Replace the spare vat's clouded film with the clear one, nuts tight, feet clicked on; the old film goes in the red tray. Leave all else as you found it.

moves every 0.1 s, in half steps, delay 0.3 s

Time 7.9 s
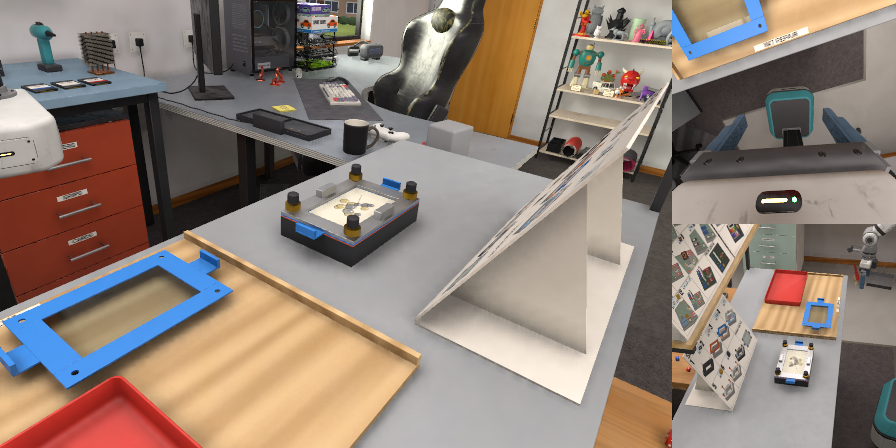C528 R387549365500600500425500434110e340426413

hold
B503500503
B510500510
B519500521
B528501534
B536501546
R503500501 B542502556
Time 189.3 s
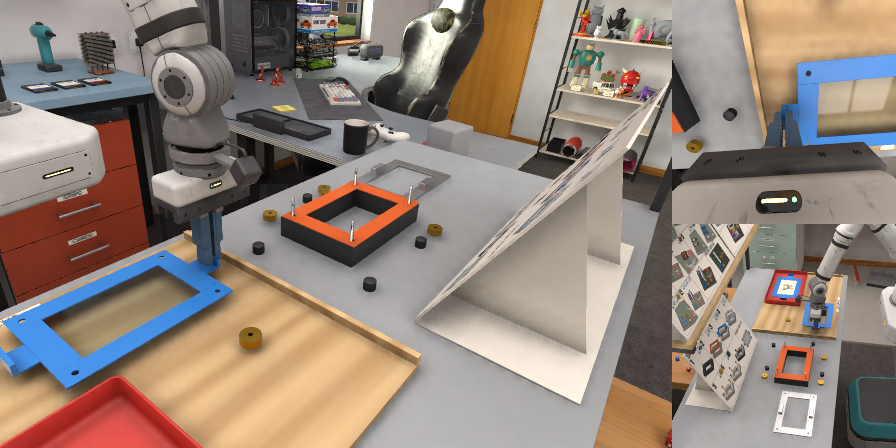C528 R461584378500600500440500420004e416444390

R528444527
R547472546
R567492564
R579498573
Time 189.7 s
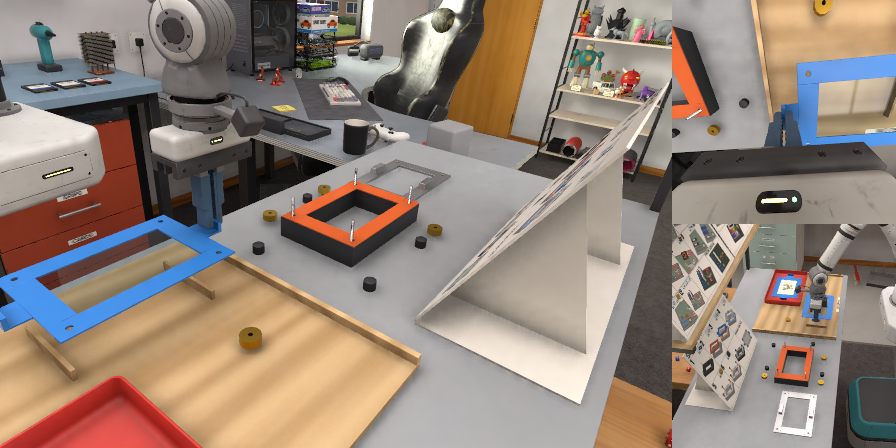C528 R464569380500600500440500420004e407438394

R583500578
R581500579
R581500579
R581500579
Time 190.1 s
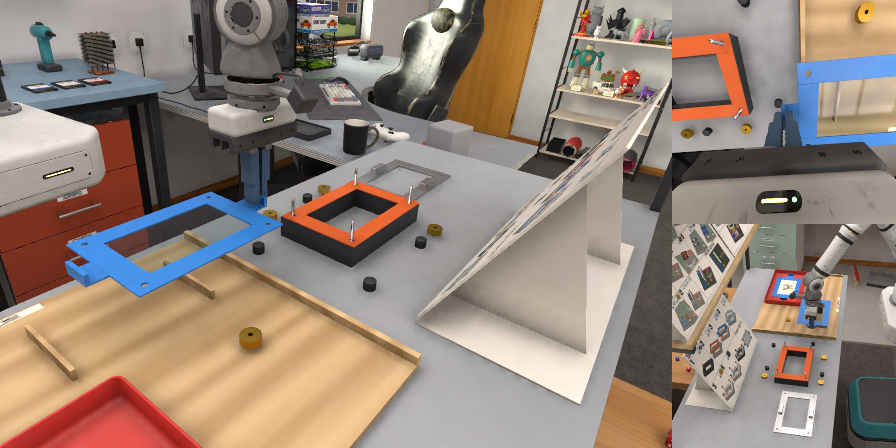C528 R479568395499600500440500420004e415442401

R583500578
R583500578
R581500579
R581500579
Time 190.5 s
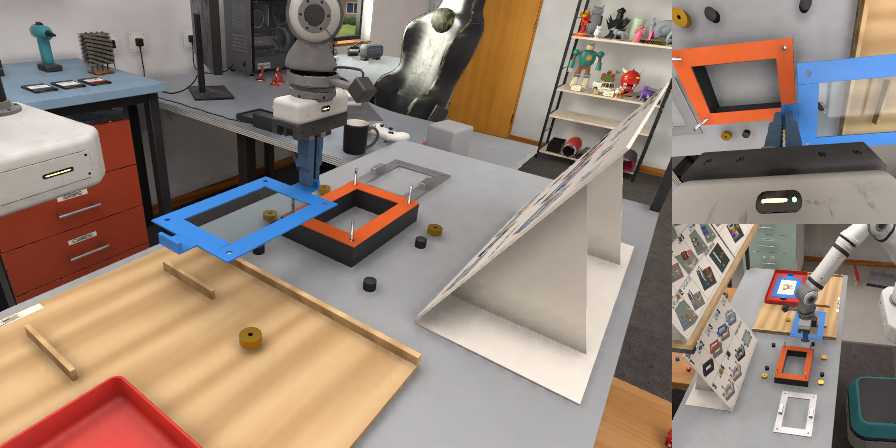C528 R497568411500600500440500420004e425451410

R583500578
R580500577
R574500571
R565500563
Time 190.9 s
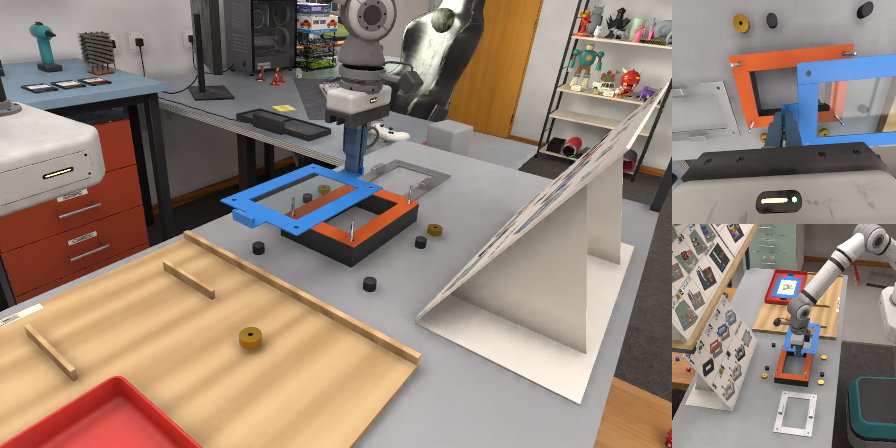C528 R514568428499600500440500420004e435463418

R545508542
R525516524
R509510510
hold
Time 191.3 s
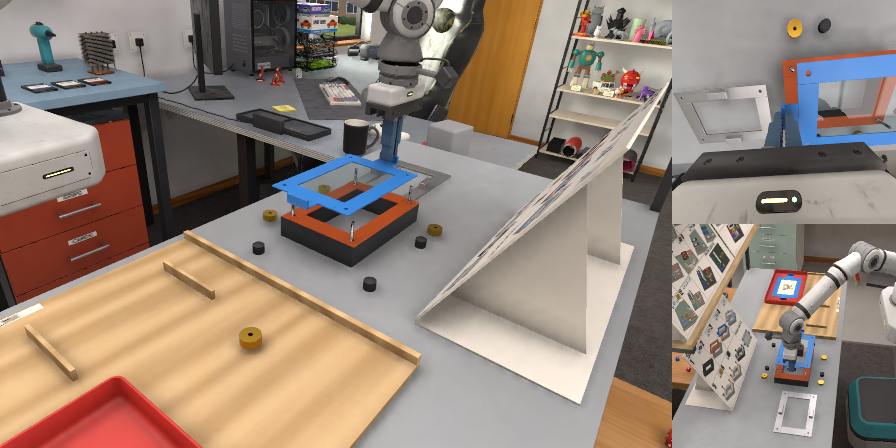C528 R528570441500600500440500420004e443477425

R500498500
hold
hold
hold
hold
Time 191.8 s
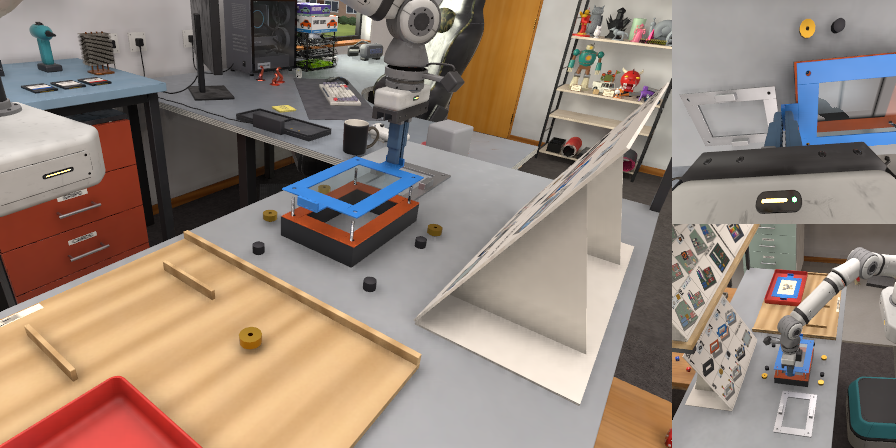C528 R529570442500600500440500420004e443479425

R499510498
R499522498
R500526500
R500522500
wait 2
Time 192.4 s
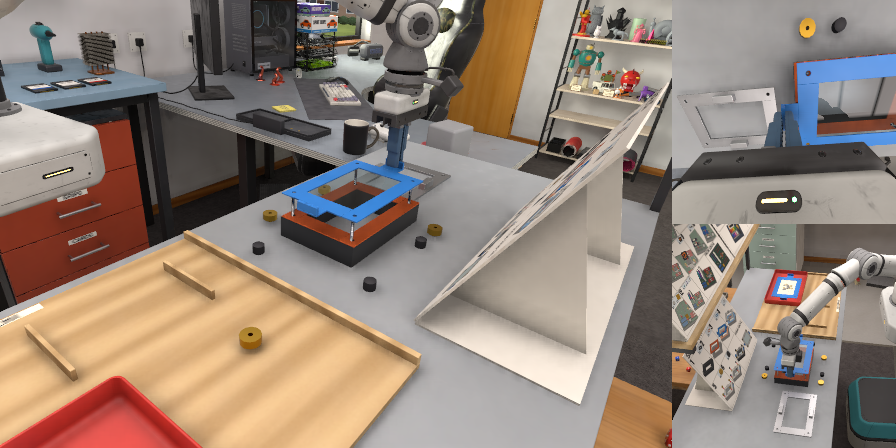C528 R529573442500600500440500420004e444481425

R500498500
hold
hold
hold
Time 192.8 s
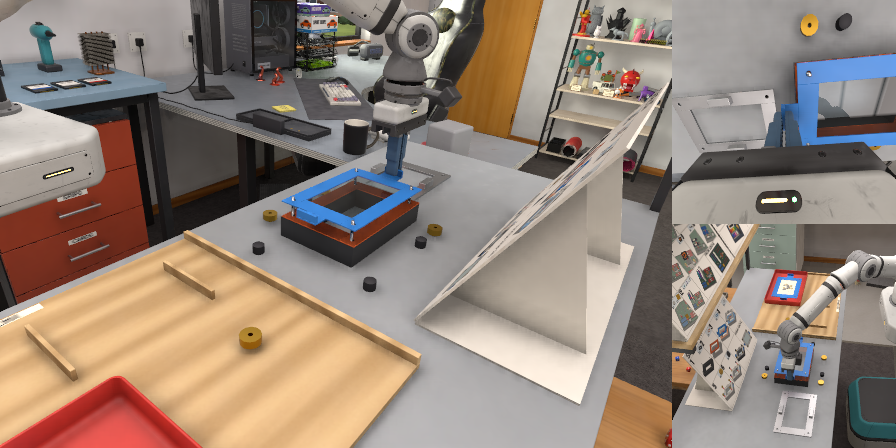C528 R529576442500600500440500420004e445482425

hold
R500514500
R500528500
R500530500
R500522500
hold
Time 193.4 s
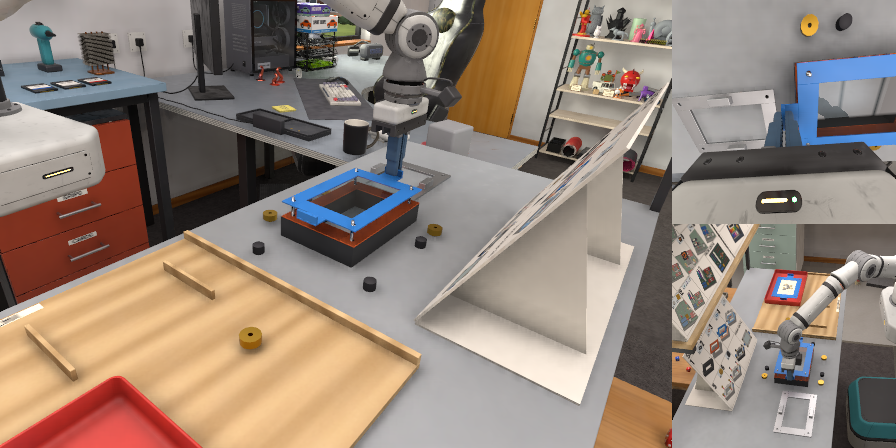C528 R529578442500600500440500420004e445483425

R500504500
hold
hold
R500500500500500500520
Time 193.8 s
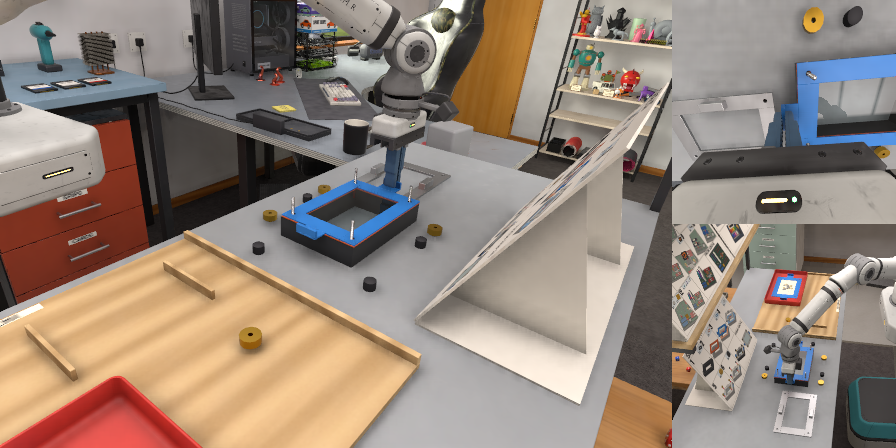C528 R529582442500600500440500420004e446485426

hold
hold
hold
hold
hold
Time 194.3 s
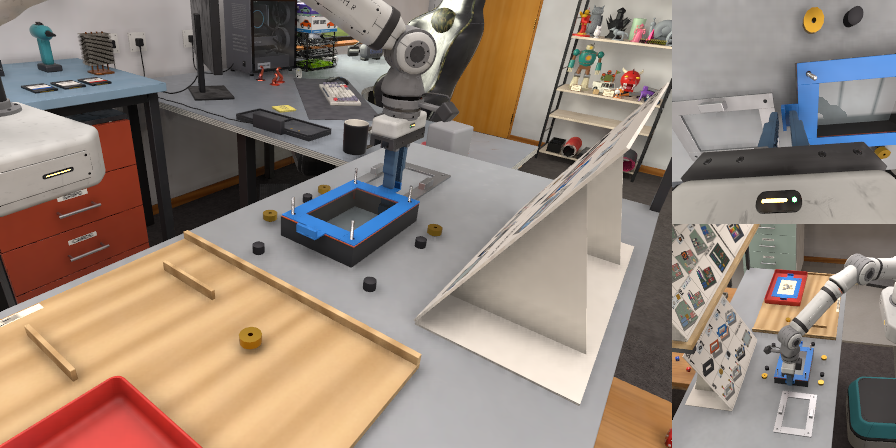C528 R529582442500600500440500420024e446485426

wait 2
R499474503500496500500
R499452509500488500510
R497448530500466500500
R494462552500440500500
R495478575500414500500
